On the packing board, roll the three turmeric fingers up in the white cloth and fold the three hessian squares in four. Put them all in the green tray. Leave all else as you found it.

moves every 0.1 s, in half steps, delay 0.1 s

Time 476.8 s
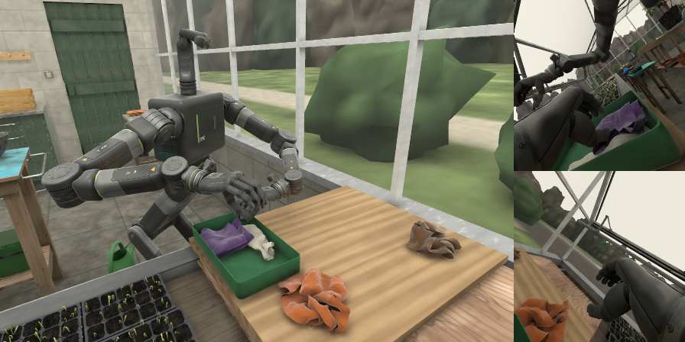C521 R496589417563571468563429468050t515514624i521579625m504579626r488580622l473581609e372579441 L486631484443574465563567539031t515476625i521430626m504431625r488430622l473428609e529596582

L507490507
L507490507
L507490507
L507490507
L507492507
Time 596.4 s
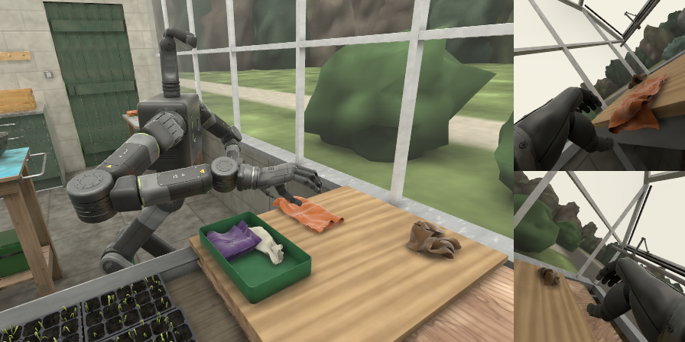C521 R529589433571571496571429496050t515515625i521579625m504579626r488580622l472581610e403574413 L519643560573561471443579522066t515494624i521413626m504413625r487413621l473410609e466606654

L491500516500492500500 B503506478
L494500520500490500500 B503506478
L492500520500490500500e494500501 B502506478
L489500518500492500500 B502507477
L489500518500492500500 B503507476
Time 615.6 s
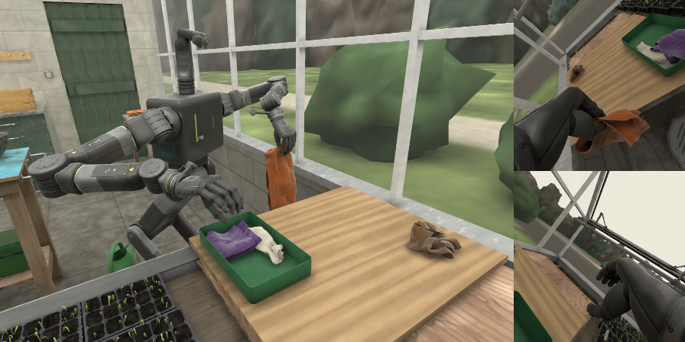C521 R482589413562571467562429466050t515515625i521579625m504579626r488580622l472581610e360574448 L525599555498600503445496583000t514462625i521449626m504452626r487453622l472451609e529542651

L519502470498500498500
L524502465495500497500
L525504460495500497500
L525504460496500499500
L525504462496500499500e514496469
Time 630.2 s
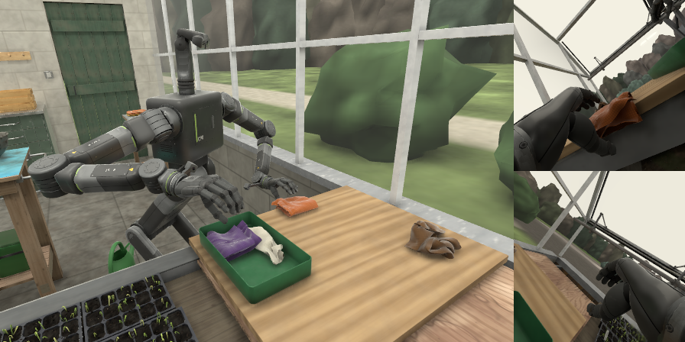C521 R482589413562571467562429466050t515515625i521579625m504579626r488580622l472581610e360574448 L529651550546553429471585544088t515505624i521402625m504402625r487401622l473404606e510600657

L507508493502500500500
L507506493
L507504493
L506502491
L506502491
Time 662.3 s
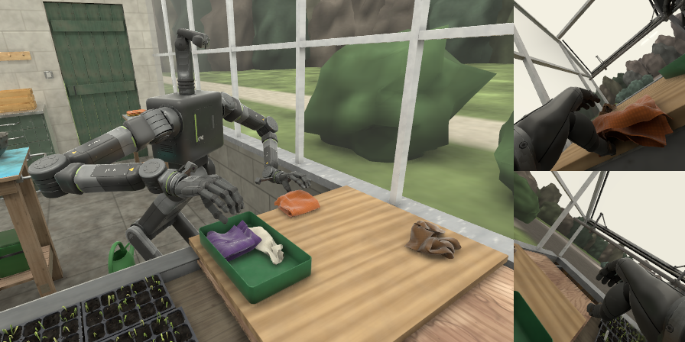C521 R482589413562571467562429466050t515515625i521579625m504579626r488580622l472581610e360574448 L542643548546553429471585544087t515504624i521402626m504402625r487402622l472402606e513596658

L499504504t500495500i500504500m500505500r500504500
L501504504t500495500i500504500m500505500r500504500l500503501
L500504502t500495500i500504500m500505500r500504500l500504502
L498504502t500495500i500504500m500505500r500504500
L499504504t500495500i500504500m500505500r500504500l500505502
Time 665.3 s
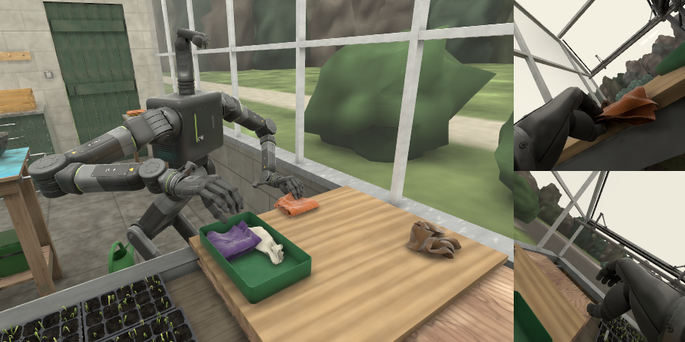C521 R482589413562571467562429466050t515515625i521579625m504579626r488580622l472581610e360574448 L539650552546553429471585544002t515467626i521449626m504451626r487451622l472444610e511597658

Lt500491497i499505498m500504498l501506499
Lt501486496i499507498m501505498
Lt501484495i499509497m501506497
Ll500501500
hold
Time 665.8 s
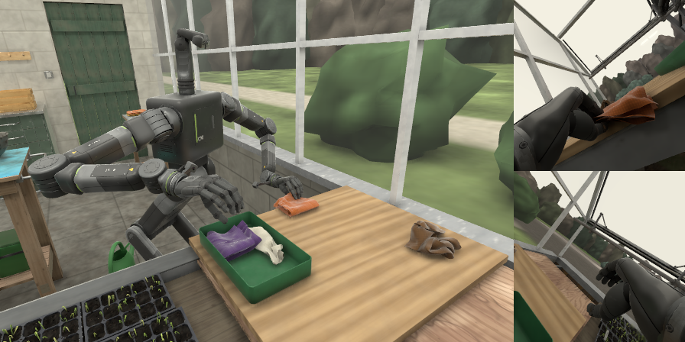C521 R482589413562571467562429466050t515515625i521579625m504579626r488580622l472581610e360574448 L539650552546553429471585544001t515466625i522450626m504451627r487452622l473451609e511597658

hold
L502492500502500500500t501484495
L502480500502500502500
L502466500505500503500
L504456497505500503500
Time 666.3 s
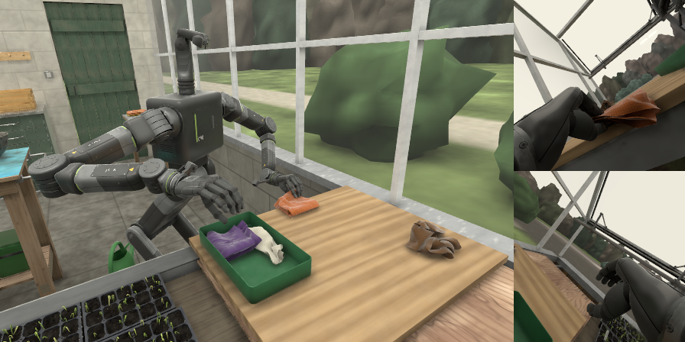C521 R482589413562571467562429466050t515515625i521579625m504579626r488580622l472581610e360574448 L539646552546555430470584546000t515466625i522450626m504451626r488453621l473451609e511595660

L505452495505500503500
L506452491505500503500
L506454487504504501500
L507456482504506501500
L508458478504508501500e514476499
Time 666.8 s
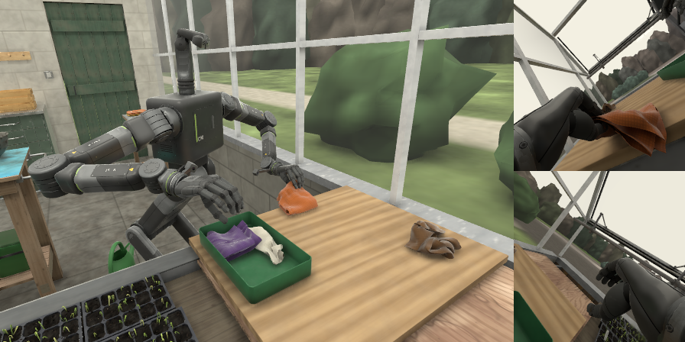C521 R482589413562571467562429466050t515515625i521579625m504579626r488580622l472581610e360574448 L540633549543559431469581550000t515466625i522450626m504451626r488453621l473451609e512588663

L510460476505508503500
L510460476505506503500
L510460476505506503500
L508460476503508504500
L510458478502508502500
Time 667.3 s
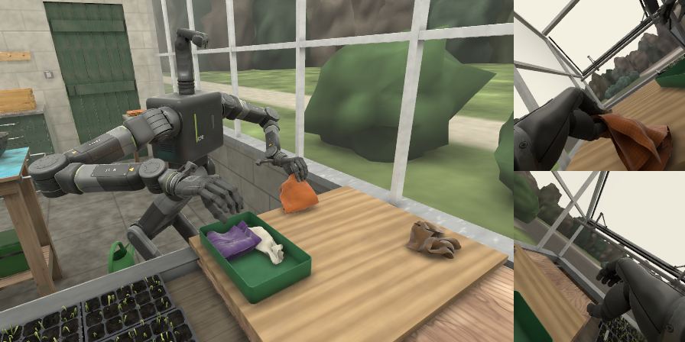C521 R482589413562571467562429466050t515515625i521579625m504579626r488580622l472581610e360574448 L542623542536563431471578556000t515466625i522450626m504451626r488453621l473451609e516584662

L510460478504506501500
L510460476504506501500
L508458476505508503500
L508460476505508503500
L507468482
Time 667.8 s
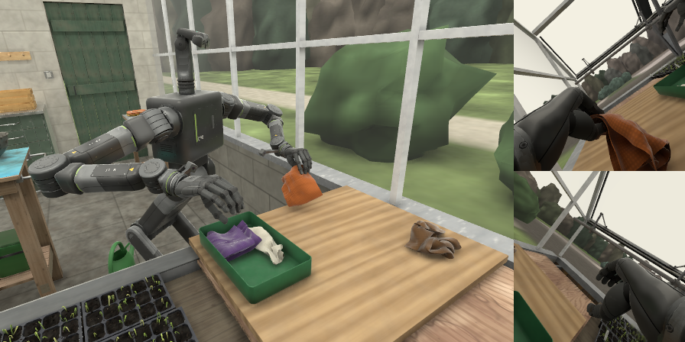C521 R482589413562571467562429466050t515515625i521579625m504579626r488580622l472581610e360574448 L544612536531566432473575561000t515466625i522450626m504451626r488453621l473451609e521579659

L504480489502502502500
L503490495
L502496500
hold
hold
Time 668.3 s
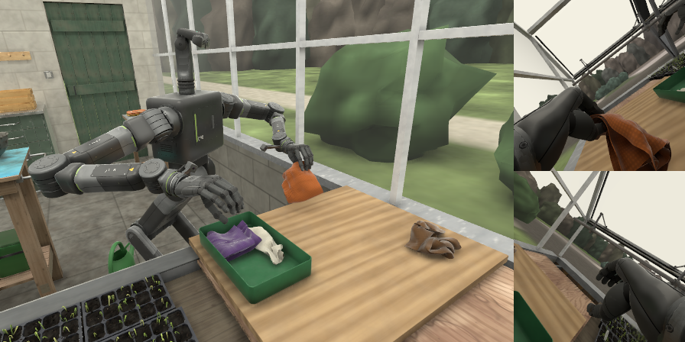C521 R482589413562571467562429466050t515515625i521579625m504579626r488580622l472581610e360574448 L544609534530567432474574562000t515466625i522450626m504451626r488453621l473451609e522577658

hold
hold
hold
hold
hold
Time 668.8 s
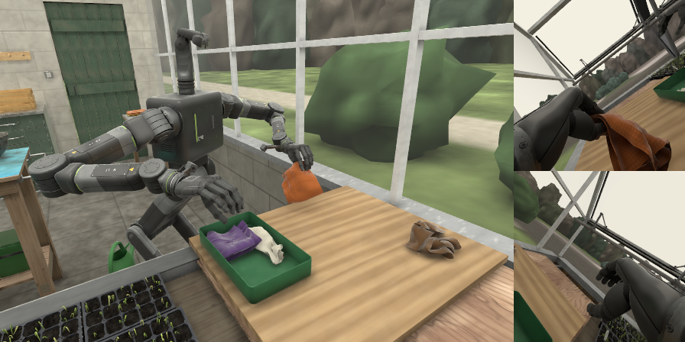C521 R482589413562571467562429466050t515515625i521579625m504579626r488580622l472581610e360574448 L544609534530567432473574562000t515466625i522450626m504451626r488453621l473451609e522577658

hold
hold
hold
hold
hold
hold
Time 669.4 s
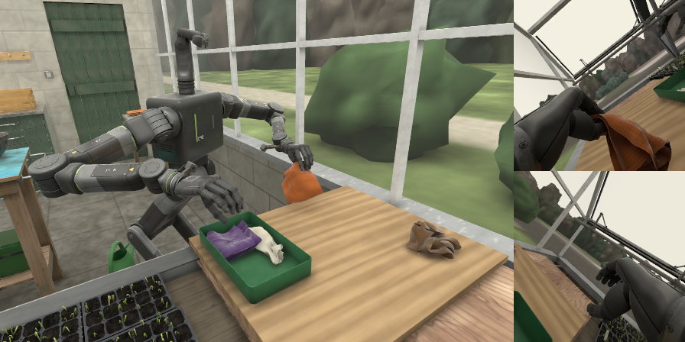C521 R482589413562571467562429466050t515515625i521579625m504579626r488580622l472581610e360574448 L544609534530567432473574562000t515466625i522450626m504451626r488453621l473451609e522577658

hold
hold
B503500493
B509499478
B516498460
B522497447
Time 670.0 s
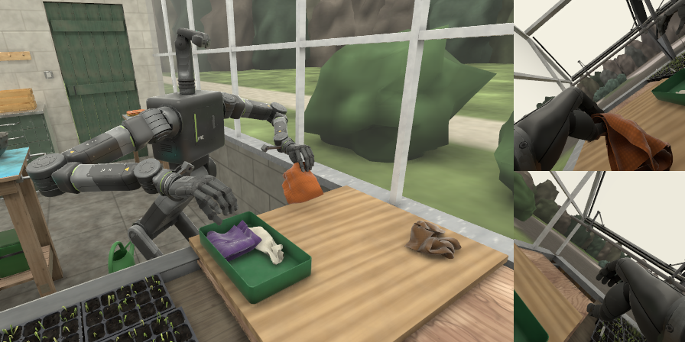C521 R475588408560571462560429463050t515515625i521579625m504579626r488580622l472581610e356574450 L545609526525567430478574563000t515466625i522450626m504451626r488453621l473451609e531577650

B525496440
B526496437
B524496439
B520497449
B515498462
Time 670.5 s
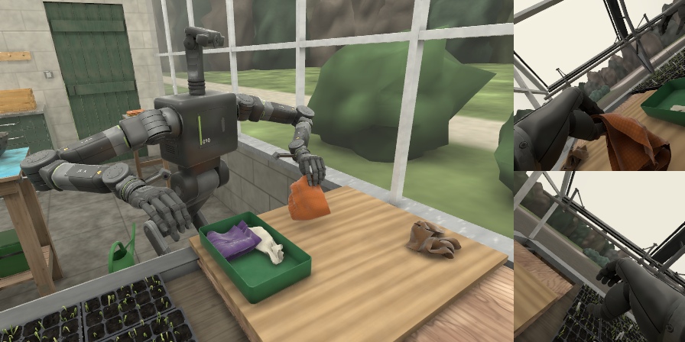C521 R451589393550571450550430450050t515515625i521579625m504579626r488580622l472581610e344574462 L545610492509567427492574567000t515466625i522450626m504451626r488453621l473451609e559577618

B508499480
hold
hold
hold
hold
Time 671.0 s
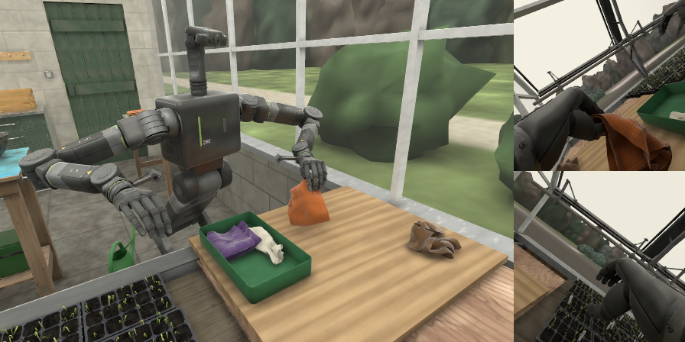C521 R447589392548571448548429448050t515515625i521579625m504579626r488580622l472581610e342574464 L544609488506567426495574567000t515466625i522450626m504451626r488453621l473451609e563577612

hold
hold
L492498489
L480496480500502500500
L467494466500504500500
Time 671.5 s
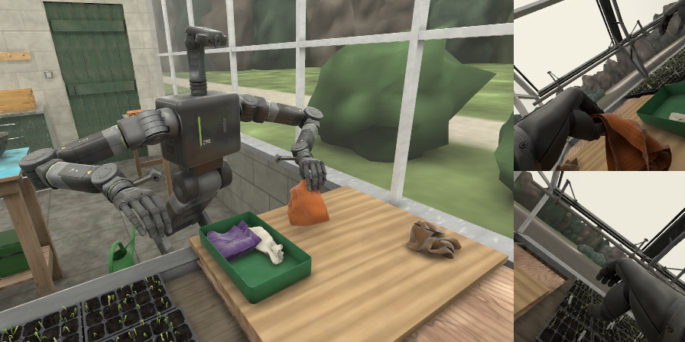C521 R447589392548571448548429448050t515515625i521579625m504579626r488580622l472581610e342574464 L542609485506567426495574567000t515466625i522450626m504451626r488453621l473451609e564578609

L461494457500504500500
L456492452500506500500
L456492452500506500500e511504433
L456492454500504500500e509500431
L456492454500504500500e503504432
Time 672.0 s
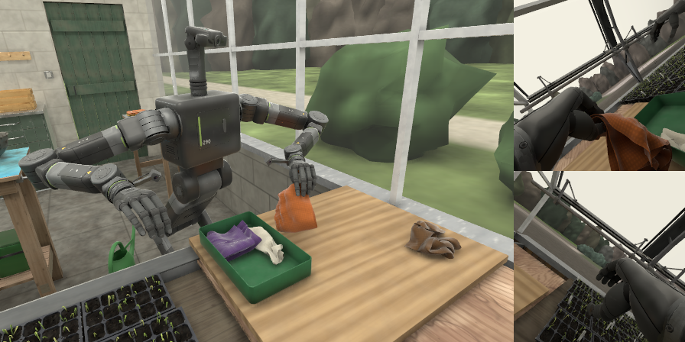C521 R447589392548571448548429448050t515515625i521579625m504579626r488580622l472581610e342574464 L530607472503567426498574567000t515466625i522450626m504451626r488453621l473451609e567580592

L456492454500506500500e499506433
L456492454500506500500e497504433
L454492454498504500500e495504432
L455494456498504500500
L453504458500504502500
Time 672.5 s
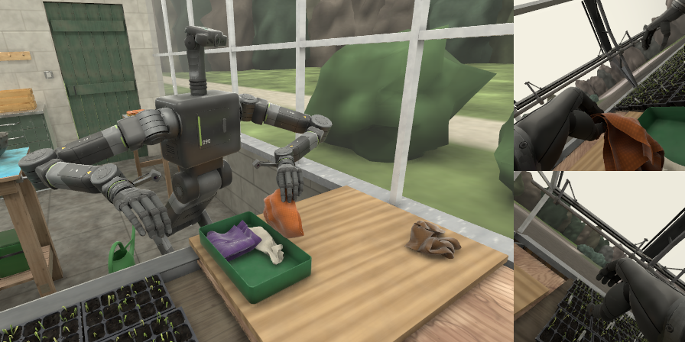C521 R447589392548571449548429448050t515515625i521579625m504579626r488580622l472581610e342574464 L517606459499567426501574567000t515466625i522450626m504451626r488453621l473451609e566581574

L452508461500504500500
L451518467500504500500e479520445
L450524471500504500500e476524450
L450528473500504500500e472530452
L452528475e471530457
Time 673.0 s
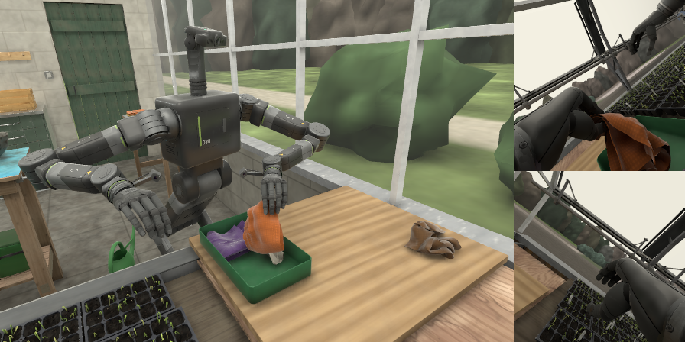C521 R447589392548571449548429448050t515515625i521579625m504579626r488580622l472581610e342574464 L503611449496567426504574567000t515466625i522450626m504451626r488453621l473451609e560587559

L464522481498502500500e475522468
L475512487e484514479
L489506496e492508489
Le497502496
hold
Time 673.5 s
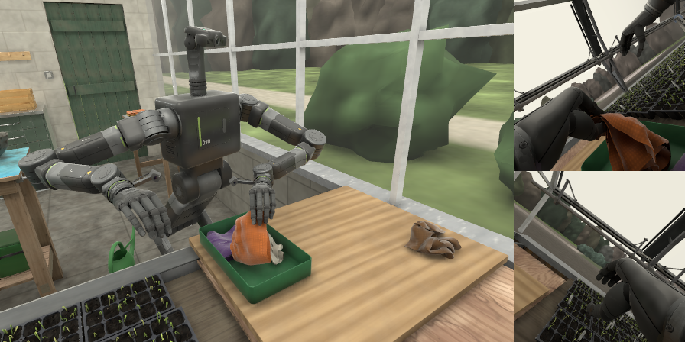C521 R447589392548571449548429448050t515515625i521579625m504579626r488580622l472581610e342574464 L497615446496567426504575566000t515466625i522450626m504451626r488453621l473451609e556591554

hold
hold
hold
hold
L502496502
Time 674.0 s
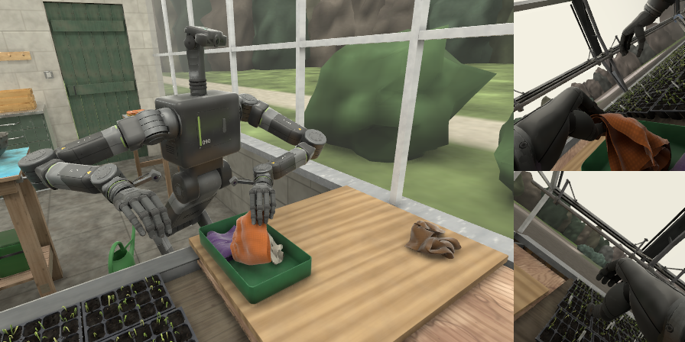C521 R447589392548571449548429448050t515515625i521579625m504579626r488580622l472581610e342574464 L497615446495567426504575567000t515466625i522450626m504451626r488453621l473451609e556591554

hold
hold
hold
hold
hold
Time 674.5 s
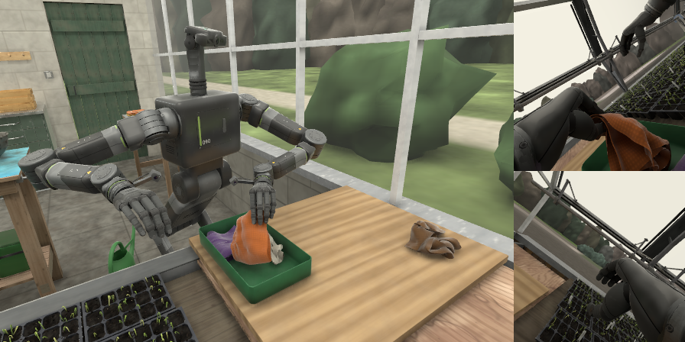C521 R447589392548571449548429448050t515515625i521579625m504579626r488580622l472581610e342574464 L497615446496567426504575566000t515466625i522450626m504451626r488453621l473451609e556591554

hold
L498502498
L493508495500502500500
L489512494
L488514492502502502500
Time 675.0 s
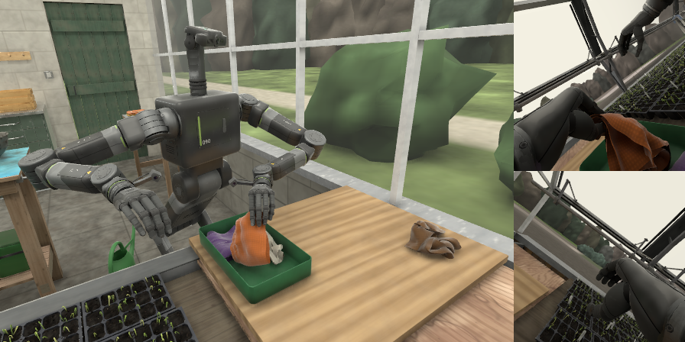C521 R447589392548571449548429448050t515515625i521579625m504579626r488580622l472581610e342574464 L495616445495567426505575566000t515466625i522450626m504451626r488453621l473451609e555592553

L490518490502504502500
L492520491500506500500
L501518496502510500500
L510516498502516500500
L518514500502520500500
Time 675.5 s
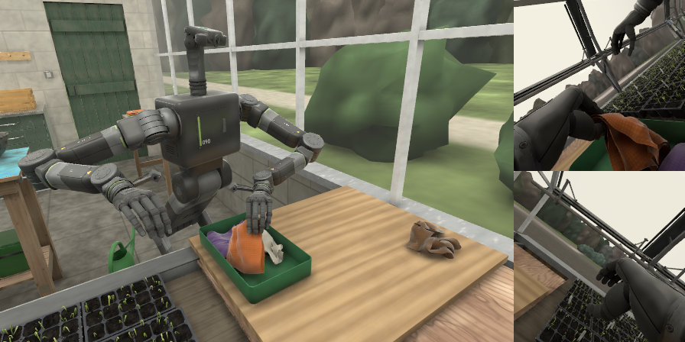C521 R447589392548571449548429448050t515515625i521579625m504579626r488580622l472581610e342574464 L494622443489568428510573567000t515466625i522450626m504451626r488453621l473451609e554594553

L521514502504520499500
L521514502504520499500
L520514500502522500500
L520512498502522500500
L522512498502520500500
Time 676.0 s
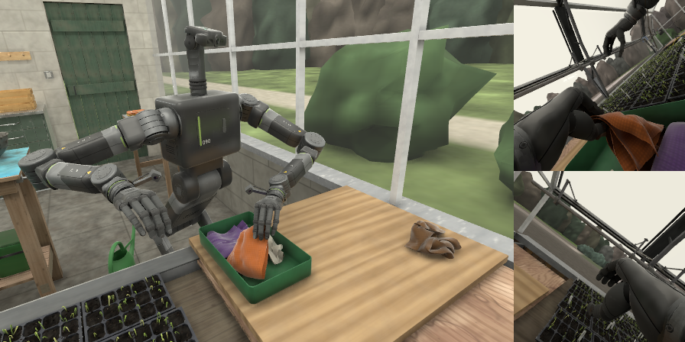C521 R447589392548571449548429448050t515515625i521579625m504579626r488580622l472581610e342574464 L499626443475570433524571566000t515466625i522450626m504451626r488453621l473451609e555595558

L522510498502520500500
L522510498502520500500
L522510498502520500500
L520510498502520500500
L516506499502516500500
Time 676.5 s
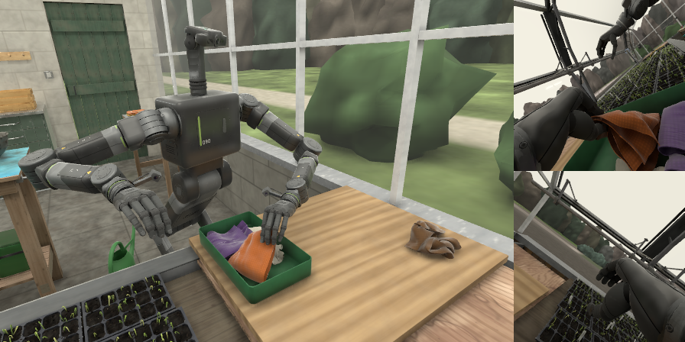C521 R447589392548571449548429448050t515515625i521579625m504579626r488580622l472581610e342574464 L504629442464572440537570561000t516466625i522450626m504451626r488453621l473451609e551601559

L510504500500510500500
L506500501500504500500
L502500502
hold
hold
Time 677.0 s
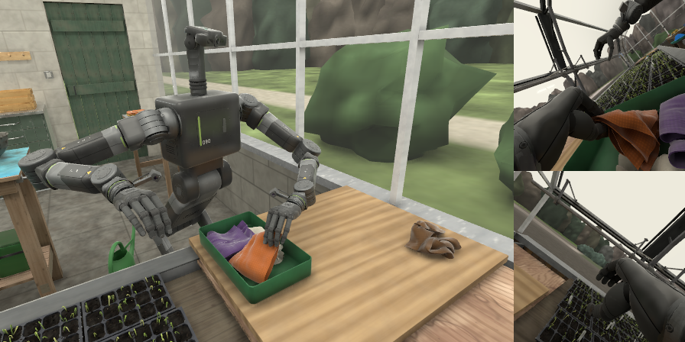C521 R447589392548571449548429448050t515515625i521579625m504579626r488580622l472581610e342574464 L505630442461572442540569560000t516466625i522450626m504451626r488453621l473451609e551602558

hold
hold
L502500500500504500500
L504502497500506500500e492508491
L507502495502508500500e489506486
L509504492502510500500e490500482
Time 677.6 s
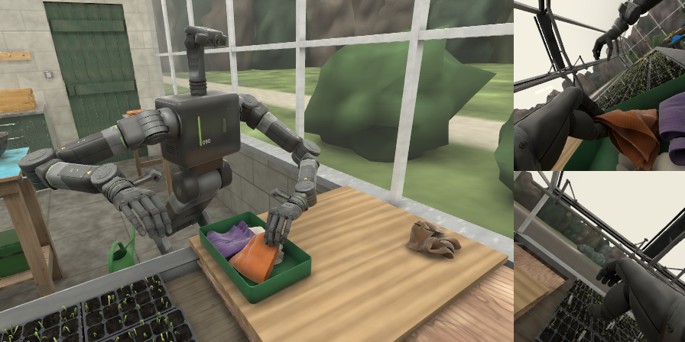C521 R447589392548571449548429448050t515515625i521579625m504579626r488580622l472581610e342574464 L506631442460572444542569559000t516466625i522450626m504451626r488453621l473451609e549603556

L509502492500512498500
L509504492500512498500
L509504492502510498500
L507504495502510500500
L507504495502510500500
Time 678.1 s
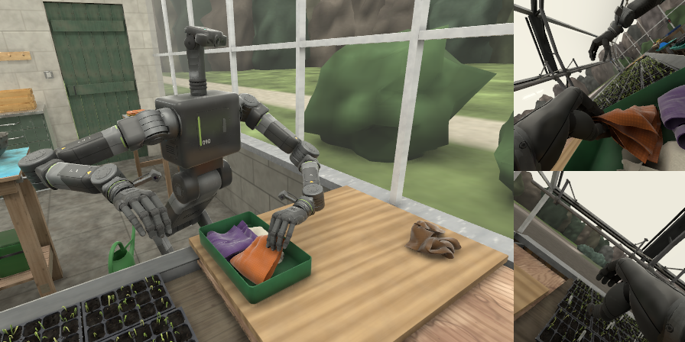C521 R447589392548571449548429448050t515515625i521579625m504579626r488580622l472581610e342574464 L507632439455574449549568555000t516466625i522450626m504451626r488453621l473451609e547602551

L509504492502510498500
L507504493502510498500
L505506493500510500500
L503506495500508500500
L503508495502506498500
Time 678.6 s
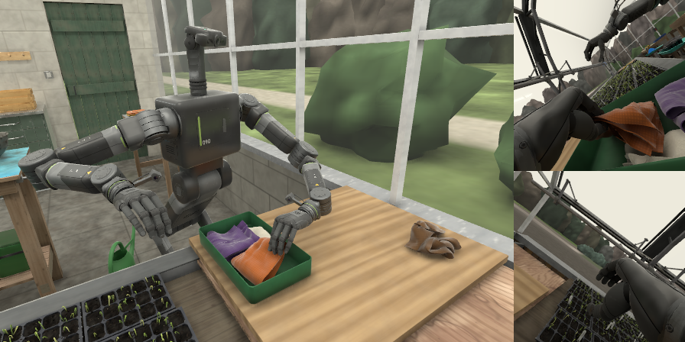C521 R447589391548571449548429448050t515515625i521579625m504579626r488580622l472581610e342574464 L509634437451574454554567551000t516466625i522450626m504451626r488453621l473451609e544600544

L503508495502506498500
L503508495500506498500
L503508495500506500500
L503508495502506500500
L501508494502506498500
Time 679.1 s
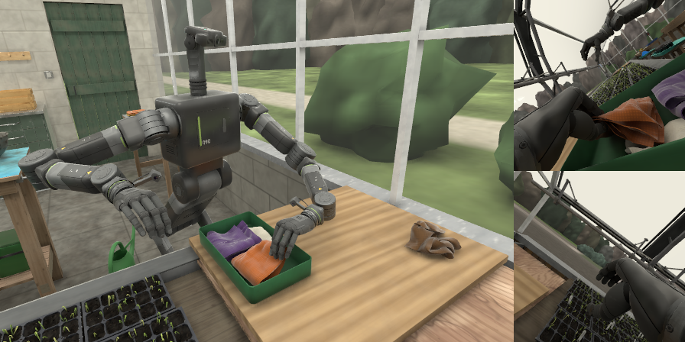C521 R447589392548571449548429448050t515515625i521579625m504579626r488580622l472581610e342574464 L509637436449575458558566548000t516466625i522450626m504451626r488453621l473451609e541599539

L501508496500506498500
L501508496500506500500
L503508495502506500500
L503506495502506498500
L502506498
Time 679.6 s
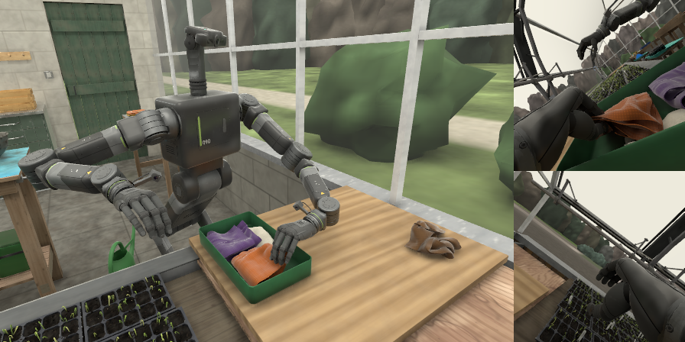C521 R447589391548571449548429448050t515515625i521579625m504579626r488580622l472581610e342574464 L510640434448576462561565546000t516466625i522450626m504451626r488453621l473451609e536597532

L500506498500504500500
hold
hold
hold
hold
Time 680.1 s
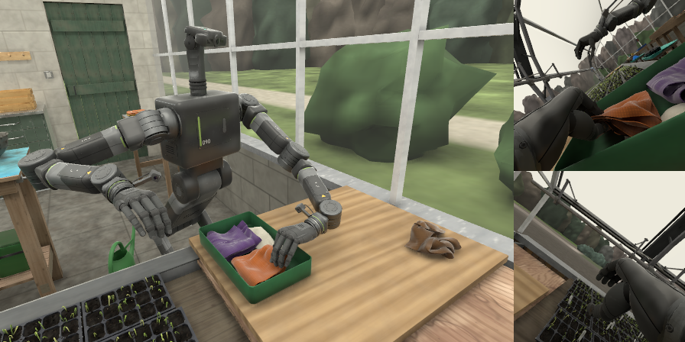C521 R447589391548571449548429448050t515515625i521579625m504579626r488580622l472581610e342574464 L510641434447577463562564544000t516466625i522450626m504451626r488453621l473451609e534596529

L502498502502500498500
L500500500503500493500
L500502500504500491500
L500504502506500491500e510488498
L500504502506500491500
L498502500506500491500
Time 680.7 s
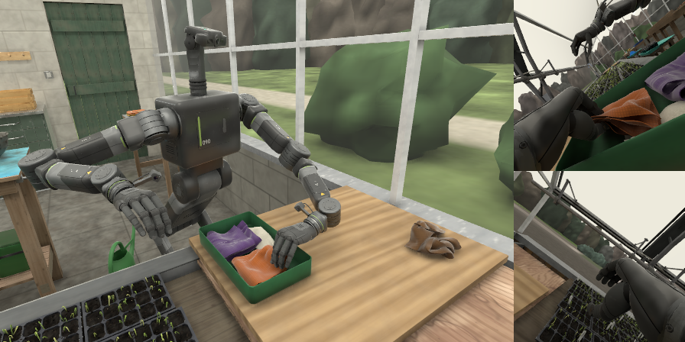C521 R447589391548571449548429448050t515515625i521579625m504579626r488580622l472581610e342574464 L510642433453581466567558547000t516466625i522450626m504451626r488453621l473451609e536594529

L500500500505500493500
hold
hold
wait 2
L498498502
hold
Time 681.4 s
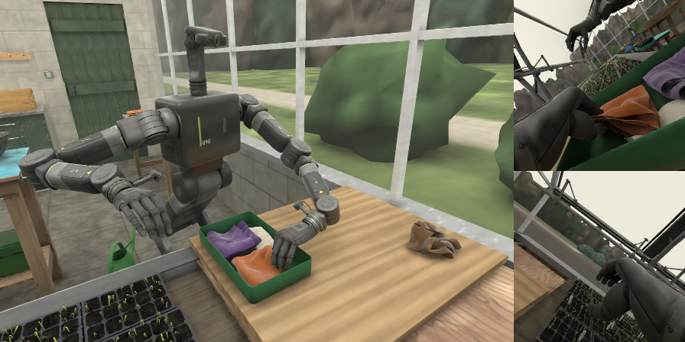C521 R447589391548571449548429448050t515515625i521579625m504579626r488580622l472581610e342574464 L510642433456584469569554548000t516466625i522450626m504451626r488453621l473451609e536593529

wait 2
L500498502t500486496i499506498m500504498r500499501l500498501
L498498500t500495498i499495501m500495500r499491501l497491501
L496496501t499505499i499486501m500487500r500484501l499485501
L496494501t499510499i500483500m500485500r500482500l500484500
L498496500t500512500i500485499m500488499
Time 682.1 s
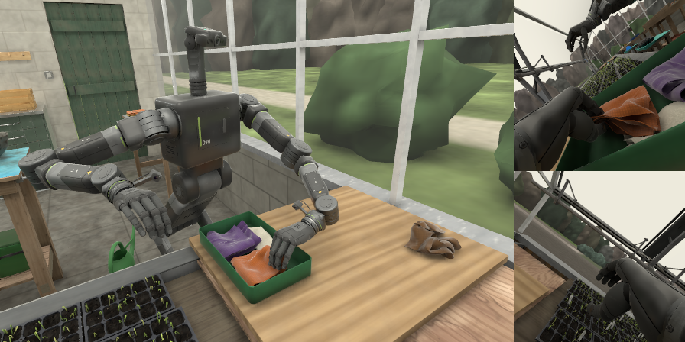C521 R447589391548571449548429448050t515515625i521579625m504579626r488580622l472581610e342574464 L509642433456584469569554548015t515469624i521439627m504440626r487438622l471437610e536593529

L498496498t500507500i500491499m500490499r500492499l501493499
Lt500502500l501495499
L498494500i500499500m500497500r500498500
L498494500
L498496498l500499500
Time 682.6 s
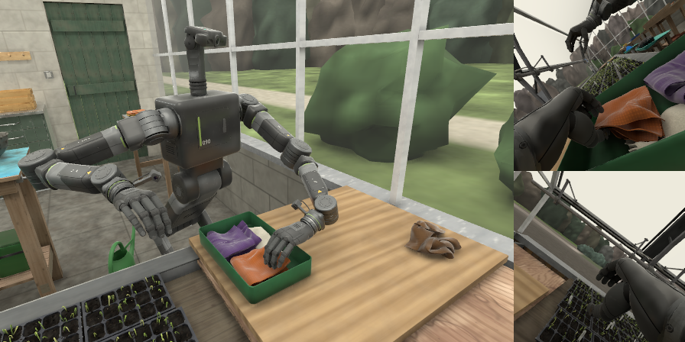C521 R447589391548571449548429448050t515515625i521579625m504579626r488580622l472581610e342574464 L508641432456584469569554548030t515476624i521430626m504431625r487430622l472429609e536592529

L496496499
hold
L498496500
hold
hold
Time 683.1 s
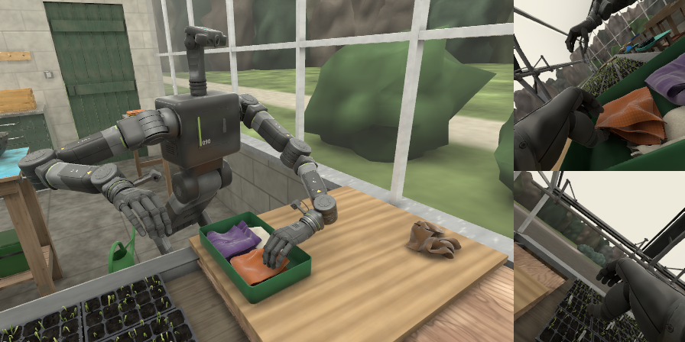C521 R447589391548571449548429448050t515515625i521579625m504579626r488580622l472581610e342574464 L508641432456584469569554548030t515476624i521430626m504431625r487430622l472428609e536592528

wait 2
L505496505
L510496508
L512496508
L510496508
L510496508
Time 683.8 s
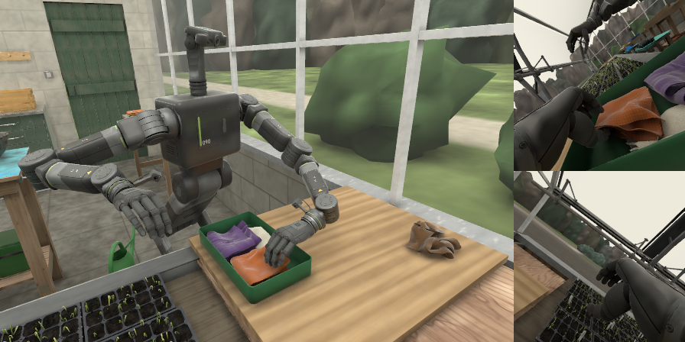C521 R447589392548571449548429448050t515515625i521579625m504579626r488580622l472581610e342574464 L510641433456584469569554548030t515476624i521430626m504431625r487430622l472428609e537592530

L510498508
L510498508
L510496508
L509494506
L511494506
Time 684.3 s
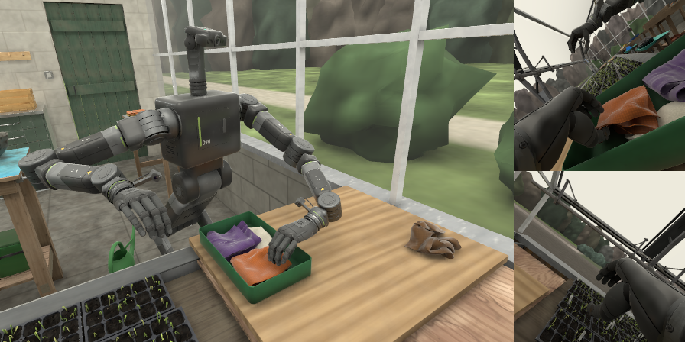C521 R447589391548571449548429448050t515515625i521579625m504579626r488580622l472581610e342574464 L512640435456584469569554548030t515476624i521430626m504431625r487430622l472428609e539592531

L512494508
L510494508
L507494507
L509496506
L510494508
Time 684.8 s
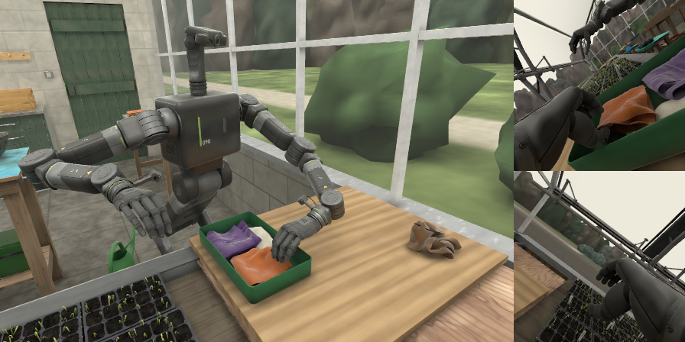C521 R447589392548571449548429448050t515515625i521579625m504579626r488580622l472581610e342574464 L515639436456584469569554548030t515476624i521430626m504431625r487430622l472428609e541592533

L512494508
L509494506
L507492507
L507492507
L509492506
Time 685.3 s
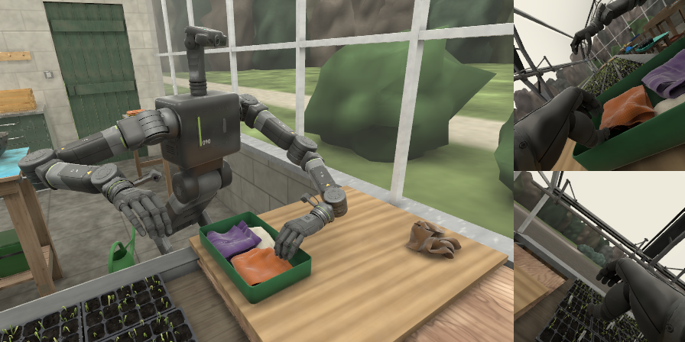C521 R447589391548571449548429448050t515515625i521579625m504579626r488580622l472581610e342574464 L517638438456584469569554548030t515476624i521430626m504431625r487430622l472428609e543591534

L509492506
L510492508
L507490507
L505488505
L505488505
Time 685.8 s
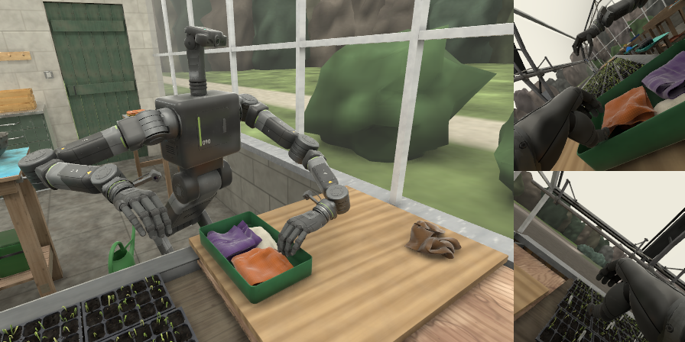C521 R447589392548571449548429448050t515515625i521579625m504579626r488580622l472581610e342574464 L519636439456584469569554548030t515476624i521430626m504431625r487430622l472428609e545590536

L507490507
L507490505
L505488505
L503490504
hold
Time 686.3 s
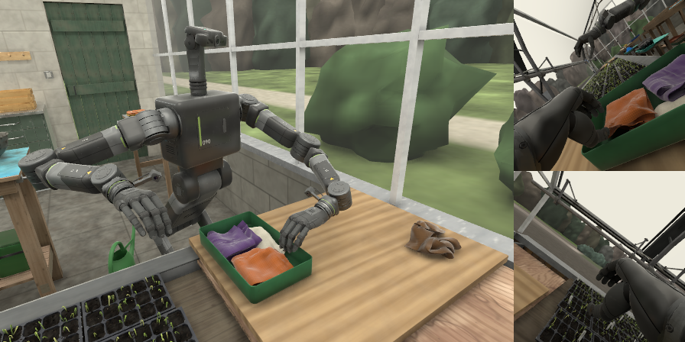C521 R447589391548571449548429448050t515515625i521579625m504579626r488580622l472581610e342574464 L520633440456584469569554548030t515476624i521430626m504431625r487430622l472428609e546589537

hold
R502498502i500499500r500499500 L503496504500498500500
R518498500t500497500i500503500m500503500r500503500l500503500 L511484512498492500500t500506500i500494500m500494500r500494500l500494500
R539496501500498502500e520504468 L521472522498486502500t500512500i500489500m500488500r500489500l500489500
R561496500503496504500i500502500 L534456536497478505500t500514500i500487500m500486500r500488500l501489500
R577498497503496504500 L541442545495470505500m500491500r500491500l501493500
